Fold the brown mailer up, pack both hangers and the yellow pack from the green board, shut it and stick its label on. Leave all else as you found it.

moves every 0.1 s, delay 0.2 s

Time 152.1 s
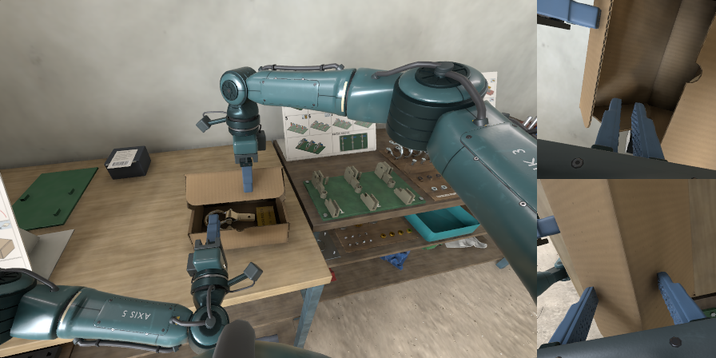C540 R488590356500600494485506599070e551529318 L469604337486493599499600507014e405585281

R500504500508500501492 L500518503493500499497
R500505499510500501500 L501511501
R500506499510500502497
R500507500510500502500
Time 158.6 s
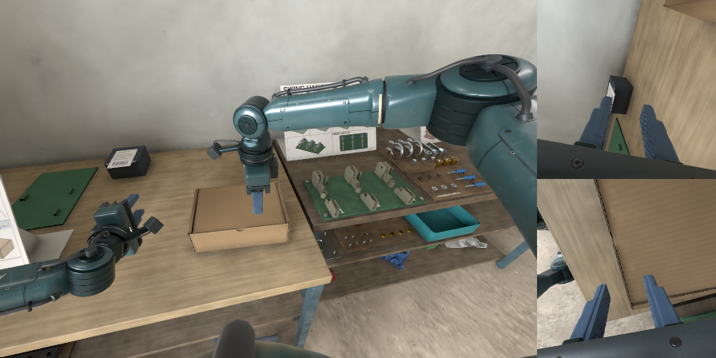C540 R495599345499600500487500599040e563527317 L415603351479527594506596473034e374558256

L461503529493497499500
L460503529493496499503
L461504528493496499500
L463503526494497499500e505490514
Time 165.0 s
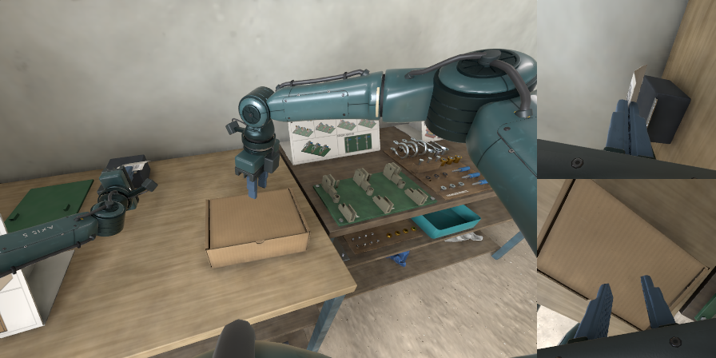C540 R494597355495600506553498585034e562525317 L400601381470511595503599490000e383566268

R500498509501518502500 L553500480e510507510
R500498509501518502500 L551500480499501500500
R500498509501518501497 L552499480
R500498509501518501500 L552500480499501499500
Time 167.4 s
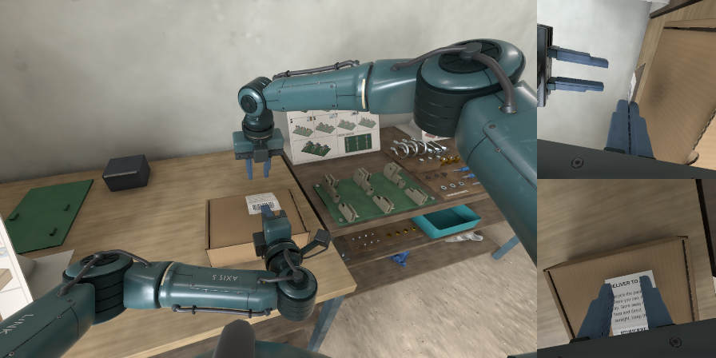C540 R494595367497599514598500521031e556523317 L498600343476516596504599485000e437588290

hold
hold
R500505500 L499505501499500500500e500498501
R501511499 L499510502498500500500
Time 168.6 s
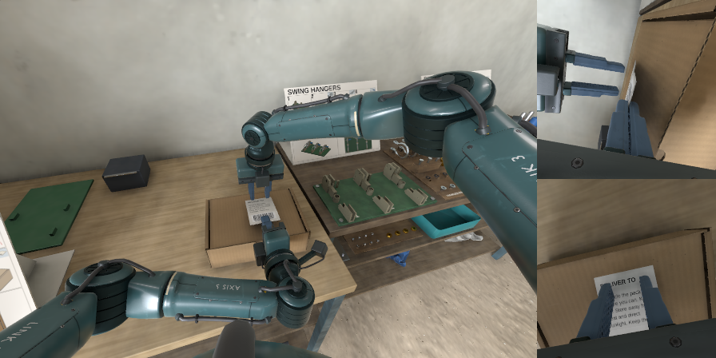C540 R495612364497599513598500521031e557531318 L498610343476517596504599483000e437591288

R499509500 L500500500
hold
L501500500500500499500
R500504500500500500500
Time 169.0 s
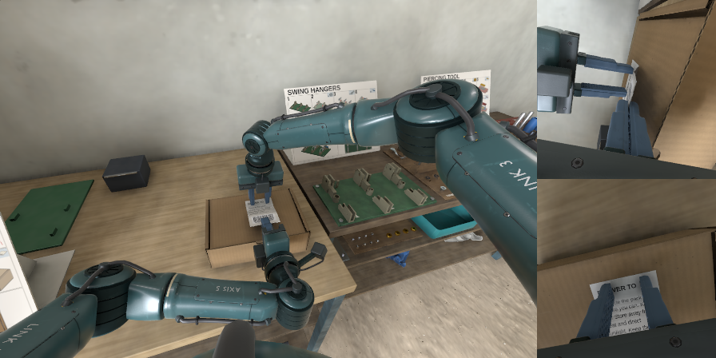C540 R495616365497599512598500521032e555534319 L498611343476517595503599483000e437592288

hold
L500500500500500500510
L500498500500500500509
L500496500500500500511
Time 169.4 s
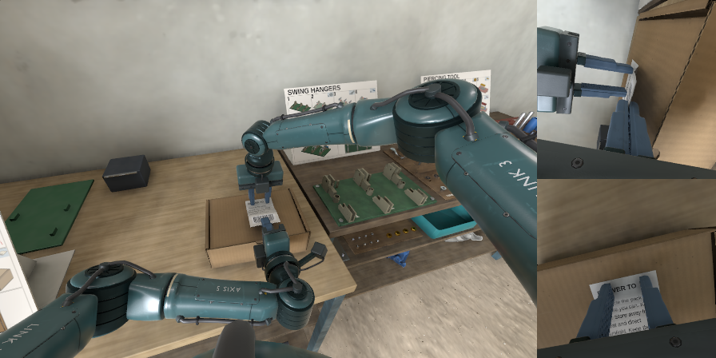C540 R495616365498599513598499521032e555534319 L498611343476517595504598483000e438592288

L500495500
L500496499
L502498491497500499500
L504500482494500498500
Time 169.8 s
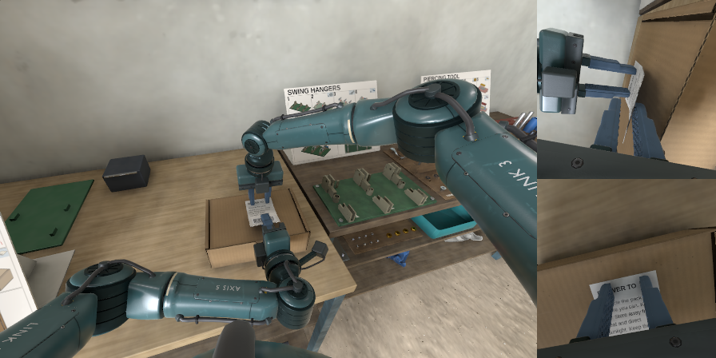C540 R495616365498599513598500521032e555534319 L498610343476517595504599483015e438592288

L506503477489500497500e503504498
L506505476484501496497
L505507476482501496500
L504509479481501496500
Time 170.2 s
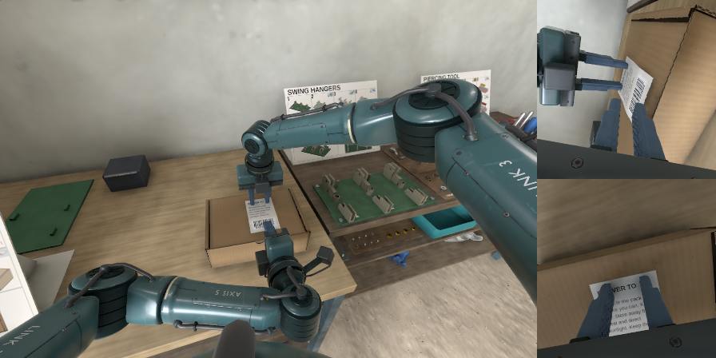C540 R495616365498599513598500521032e555534319 L500610335477529593507596472015e438592287

L503516487481500495500
R500504498 L501522496483500496500
R502504491498500500500 L499520505489500498500
R504505482497500500500 L498513510494500499500
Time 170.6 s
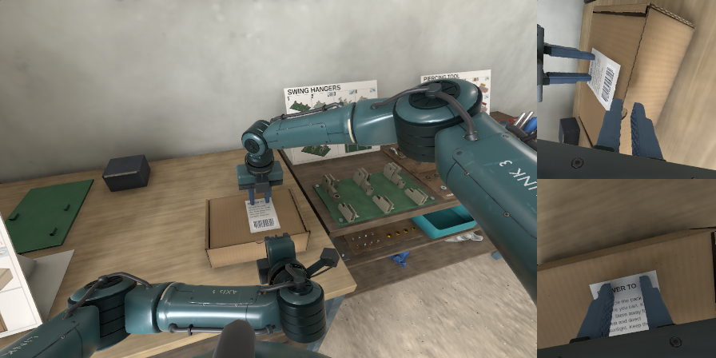C540 R495616365498599513598500521032e555534319 L502615328481555581513584447012e439596285

R505505476496500500500 L498506508
R505504476495500499500
R506505477495500499500
R505504476495500499500e507495499
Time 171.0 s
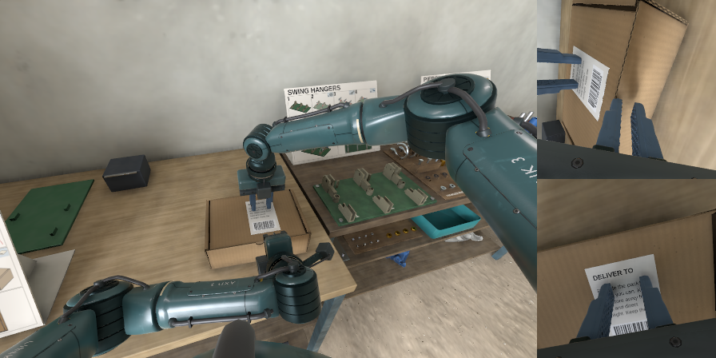C540 R496616358498599510598500521031e558532319 L502619330482561577514579440013e438597284

R506504475495500499500e507495499
R506504475494501499500e507496499
R506503476494501499500
R505503478495500499500
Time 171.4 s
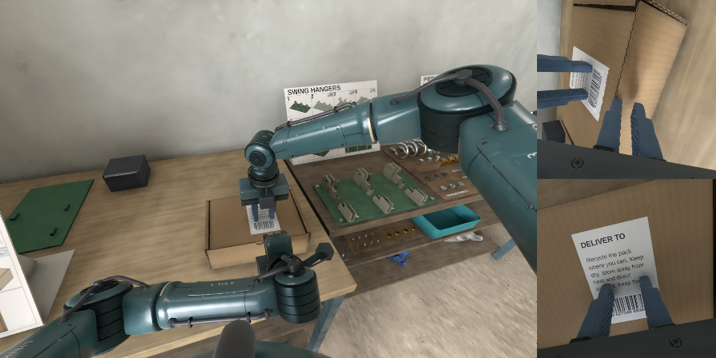C540 R498617349499600506598499522031e561530318 L502619330482561577514579440012e438597284

R503503487
R501503495498500500500
hold
hold
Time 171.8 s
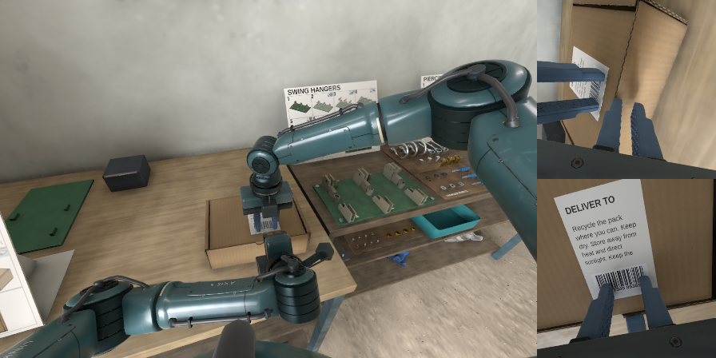C540 R500617342500600502598499522031e563529318 L502619330482561577514579440013e438597283

R506482499499500500510 L493501495499500500511
R515463500499500500517 L488500487498500500523
R529459503e532476489 L487499481495499499500
R541469503500500501508e540480486 L490499479492500498522
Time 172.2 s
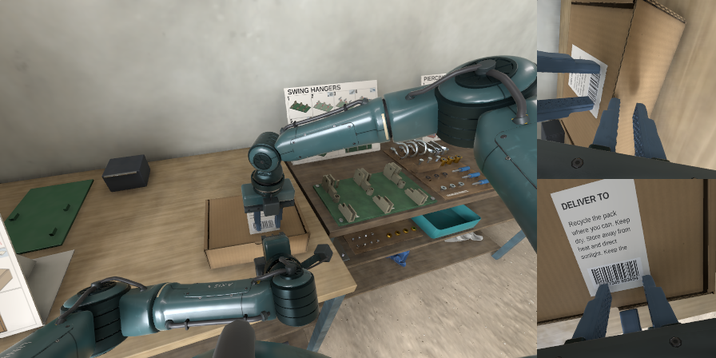C540 R501615341501600500598499522037e565527317 L501619329482562577514579440017e437597283

R548476504 L490501480490500498500
R550478504500500500506 L489502480489500498516
R550479504 L490502479488500498500e492501497
R547480503 L491502481489500498500e489489509
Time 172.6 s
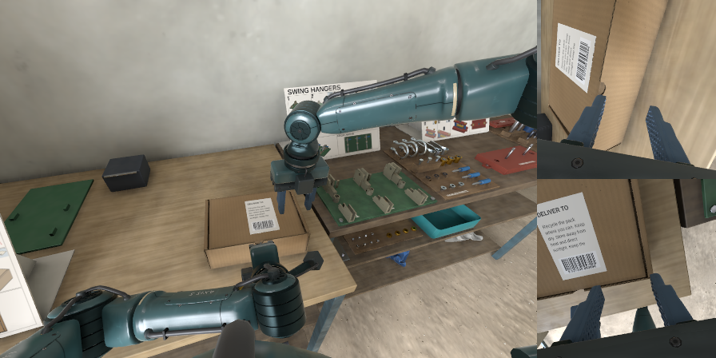C540 R519599343499600500598501521059e581519312 L495619319484571568516570431052e432599280

R530488502 L494501489493499499500e492487512
L497501496e497493506
R500500501 L500501499499500500500
hold
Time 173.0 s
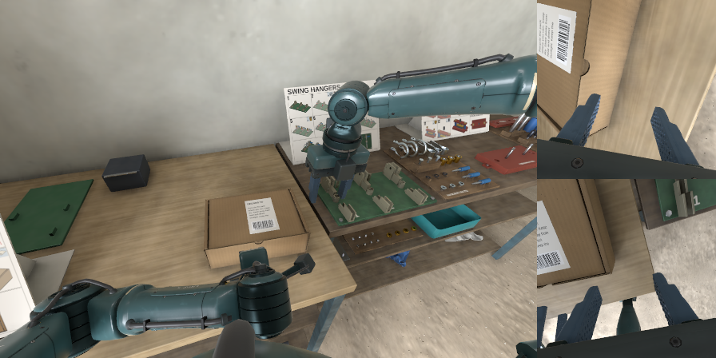C540 R535592344499600500598501521061e596517304 L492620313485580559518561423060e428597282

hold
hold
hold
hold
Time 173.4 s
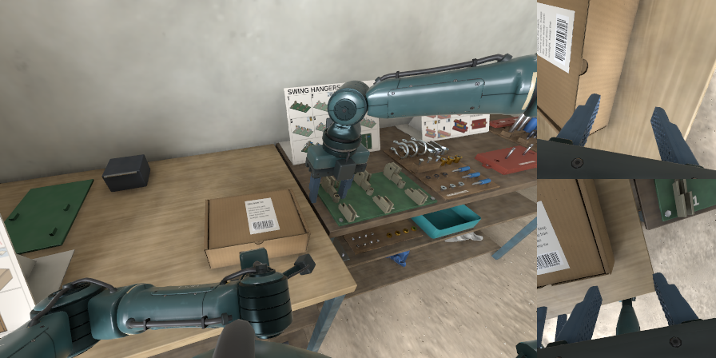C540 R535592344500600500598500521061e596517304 L492620313486580558518560422060e428596282

hold
hold
hold
hold
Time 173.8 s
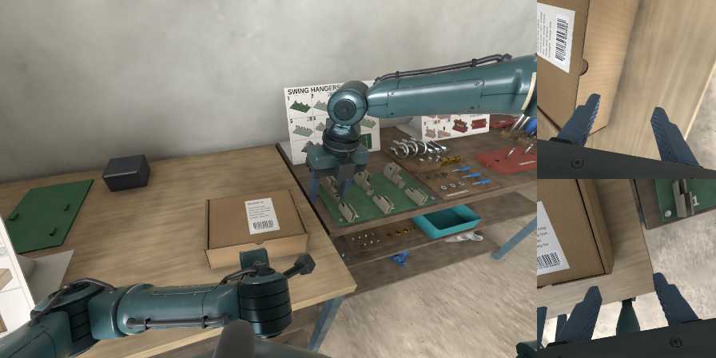C540 R535592344500600500598500521061e596517304 L492620313486580558518560422060e428596282

hold
hold
hold
hold
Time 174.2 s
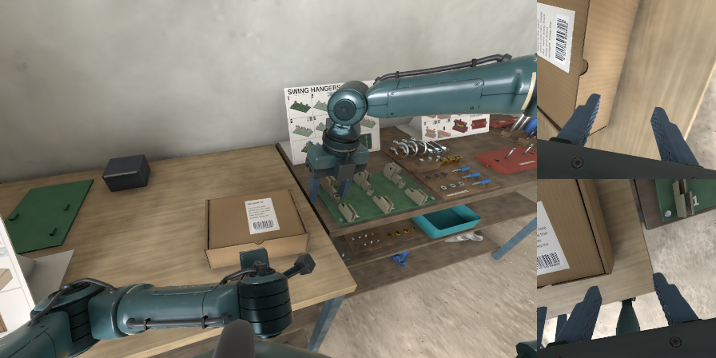C540 R535592344500600500598500521061e596517304 L492620313486580558518560422060e428596282

done
